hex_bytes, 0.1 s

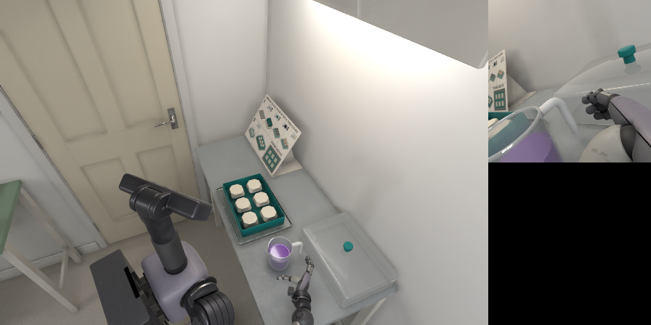R 150 1010 503, -51 26 82, 85 0 52, 81, tips 12 -31 89, 18 110 90, 3 107 93, -10 108 90. Base. Camera 1099, -2 68 73, 100 3 0

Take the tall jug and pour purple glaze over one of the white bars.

7FD7FF82F7D780280B0007FE8178188007DF81A7FC7D38248047D3825800800800
